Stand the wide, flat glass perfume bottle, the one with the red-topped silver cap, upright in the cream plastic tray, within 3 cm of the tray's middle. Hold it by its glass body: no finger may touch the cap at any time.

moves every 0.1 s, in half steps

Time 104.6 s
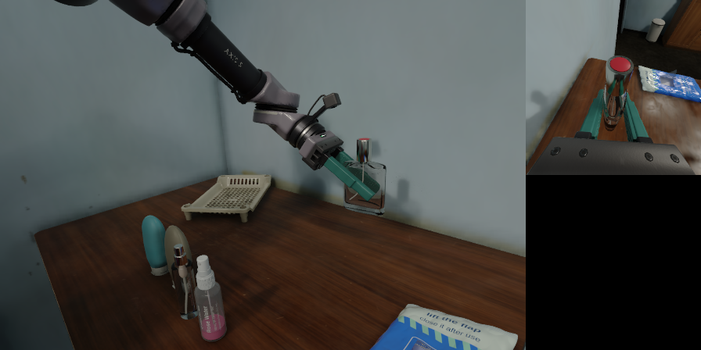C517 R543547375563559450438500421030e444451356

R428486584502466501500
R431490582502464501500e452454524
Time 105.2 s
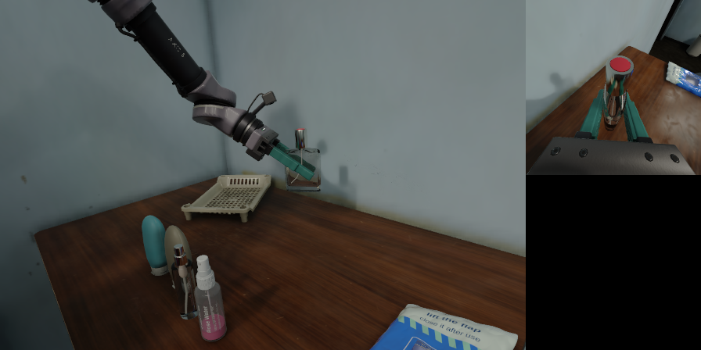C517 R521545403578559480476500403030e426438365

R428498584502462501500
R428500584502462501500
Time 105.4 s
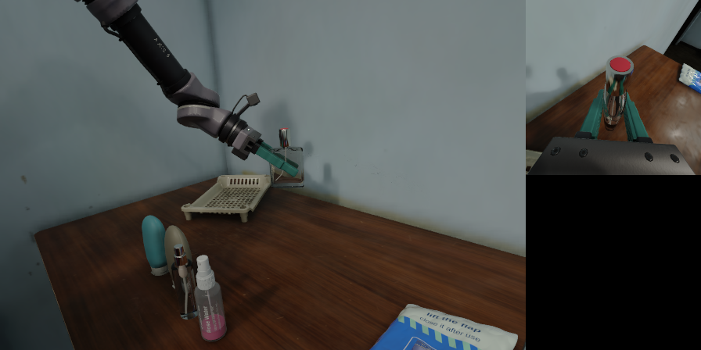C517 R513546412580559492490500401030e420436367

R428502584500462500500e458494517
R428506586500464500500e460500518
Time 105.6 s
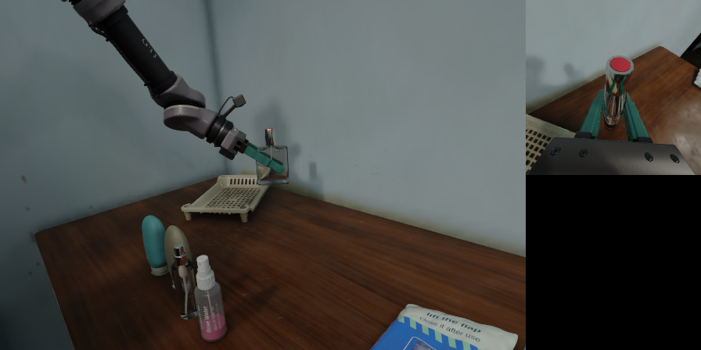C517 R505546422581559503504500400030e415435369

R426508585500464500500e462504518
R424514584500466500500e463512519
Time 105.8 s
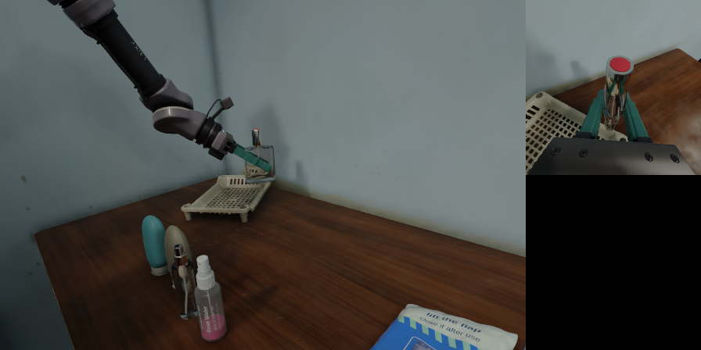C517 R499547429580559512514500401030e411435371

R425520583502470501500e465522519
R430528580502478499500e469536522
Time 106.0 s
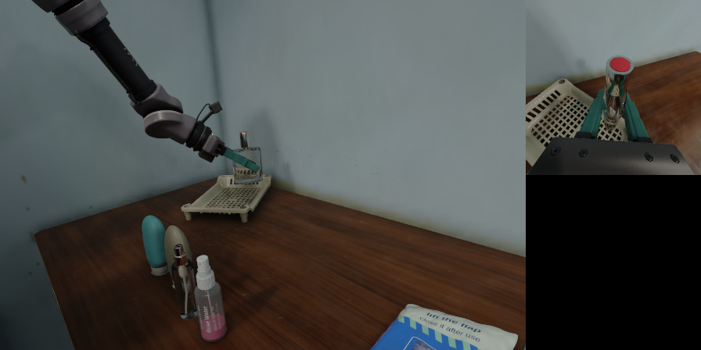C517 R489550441577559523529500404030e407437373

R434534573501484498500
R446544558500492500500
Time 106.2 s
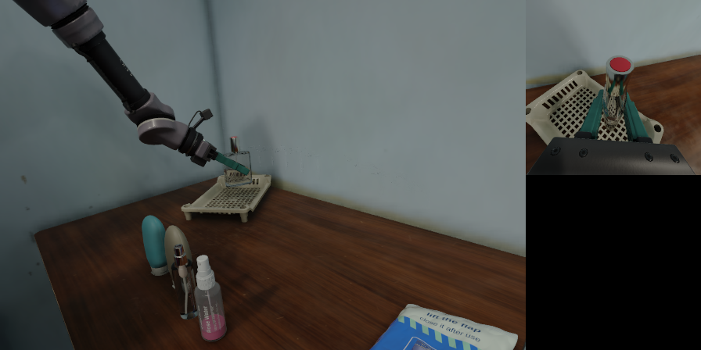C517 R482555449576559528535500406030e404443376

R462546539
R477544523
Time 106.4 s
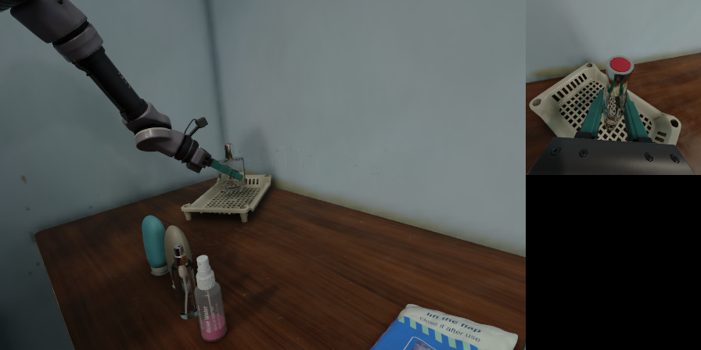C517 R478560454575559529536500407030e402449378

R488534511
R495526503
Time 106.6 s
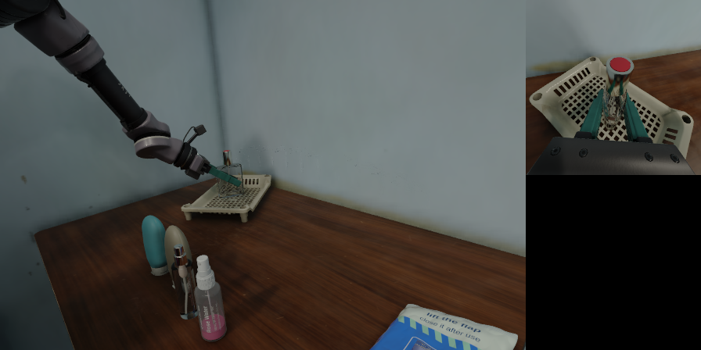C517 R476565455575559529536500407030e402454379

R499518498
R499506498
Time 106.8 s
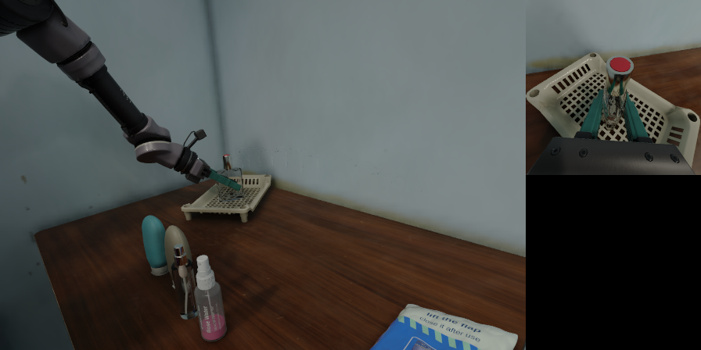C517 R476567455575559529536500407030e401456379

hold
hold
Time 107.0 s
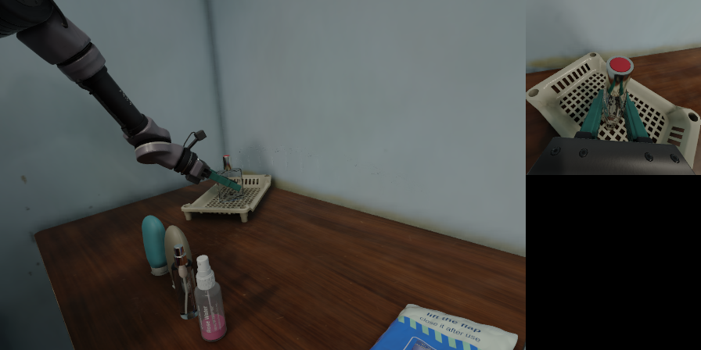C517 R476567455575559529536500407030e401456379

hold
R501500498500500500530
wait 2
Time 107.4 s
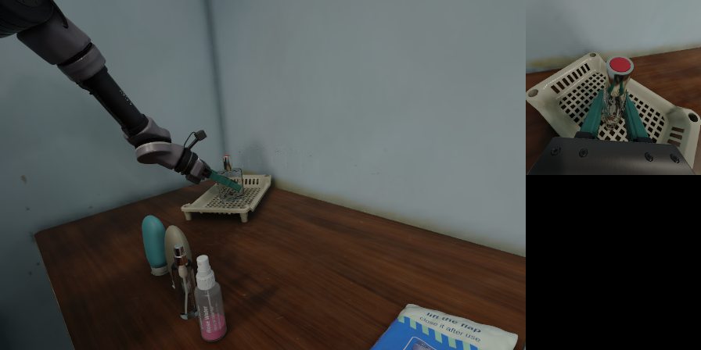C517 R476567455575559529536500407035e401456379

hold
hold
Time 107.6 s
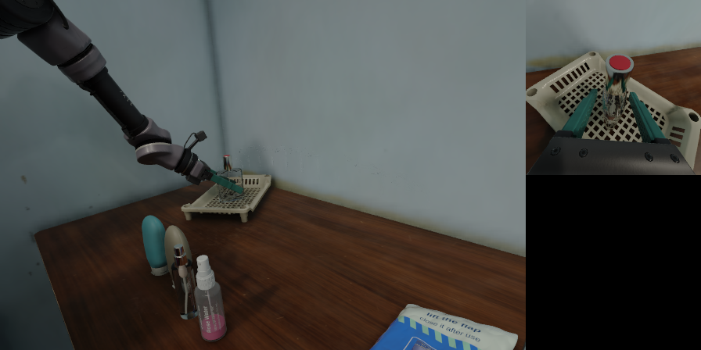C517 R476568455575559529536500407060e402457379

R498494499
R492490498
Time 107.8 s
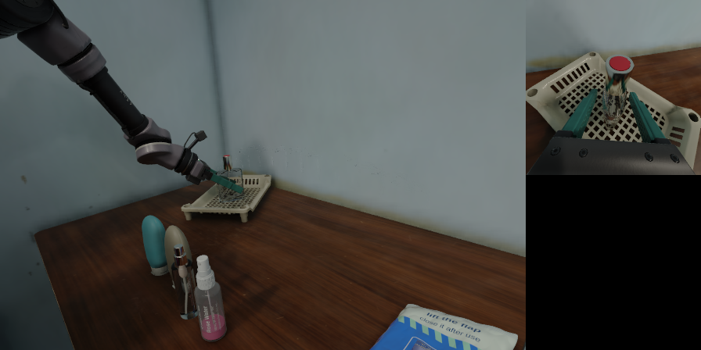C517 R476568455575559529536500407060e401456379

R481484493
R466470486
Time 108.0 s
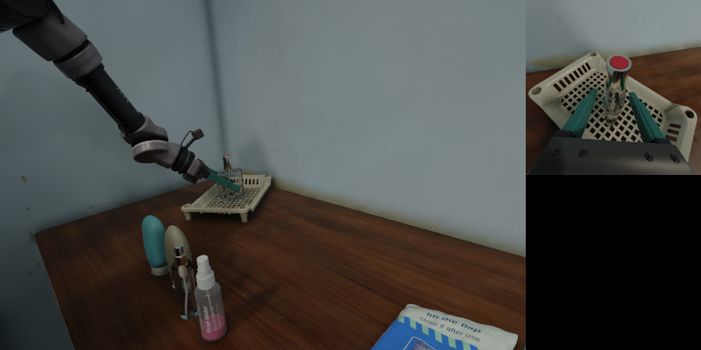C517 R474566454575559529536500407060e400454379

R450452479
R438438476
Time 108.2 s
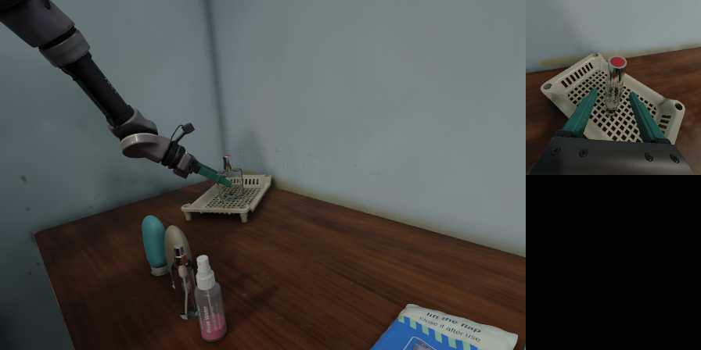C517 R468560452575559529536500407060e396448379

R434430475e462418487
R443430475
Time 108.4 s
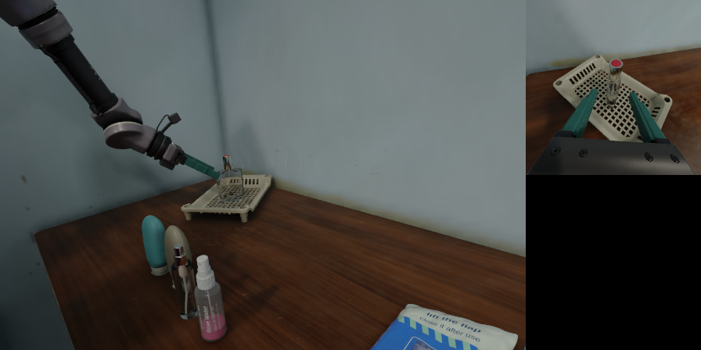C517 R461553449575559529536500407060e392439378

R452434480500500500500
R463448483
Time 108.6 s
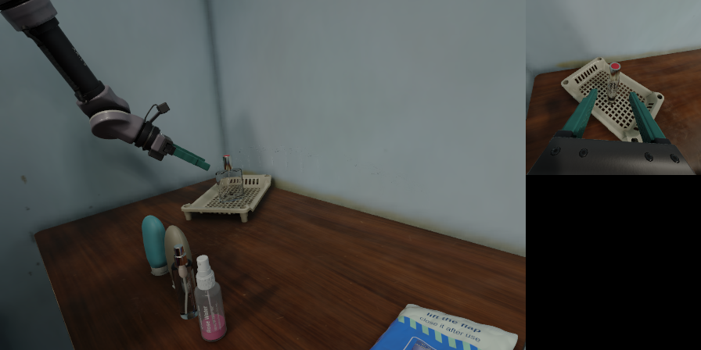C517 R456546447575559530536500407060e388431376

R474464489
R488478492
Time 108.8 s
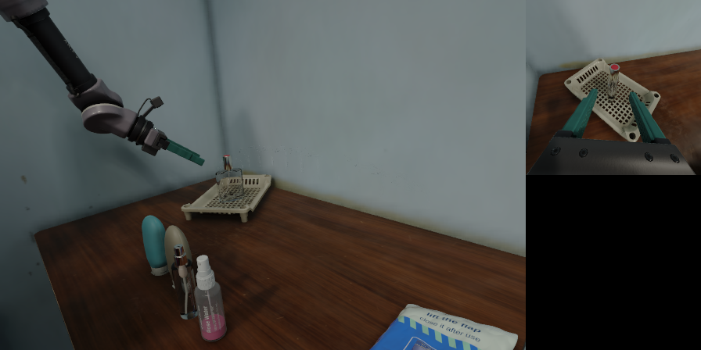C517 R454543446575559529536500407060e386427375

hold
R498496499
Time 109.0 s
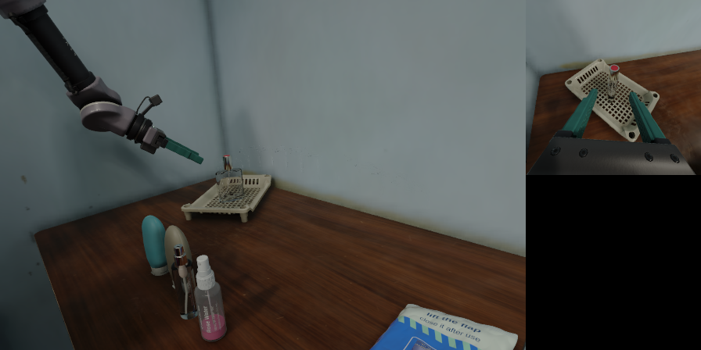C517 R454543446575559529536500407060e386426374

hold
hold
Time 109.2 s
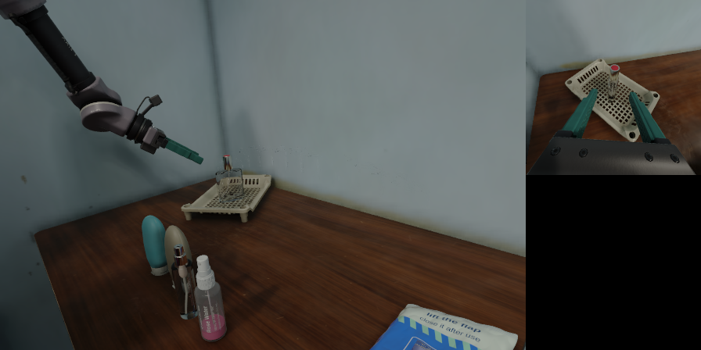C517 R454543446575559529536500407060e386426374

hold
hold
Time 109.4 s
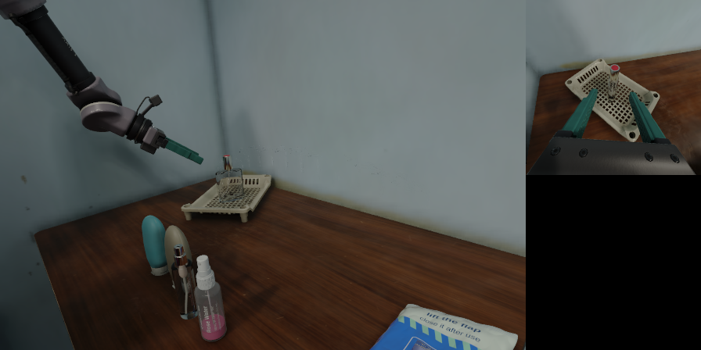C517 R454543446575559529536500407060e386426374

hold
hold
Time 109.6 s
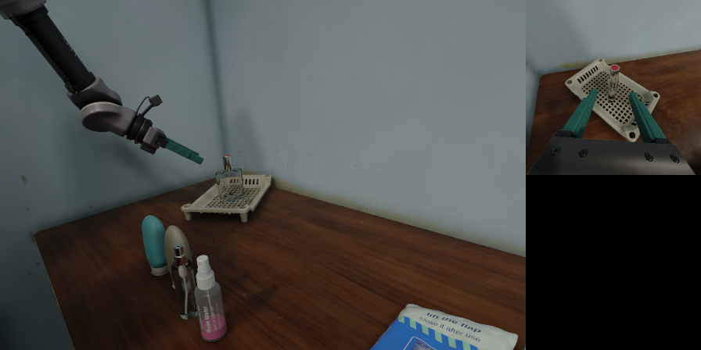C517 R454543446575559529536500407060e386426374

hold
hold
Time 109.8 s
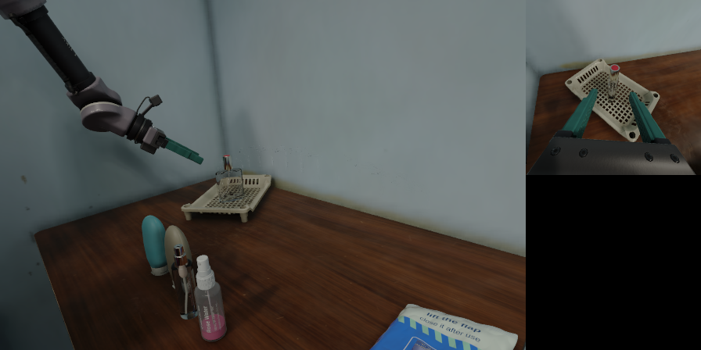C517 R454543446575559529536500407060e386426374

done
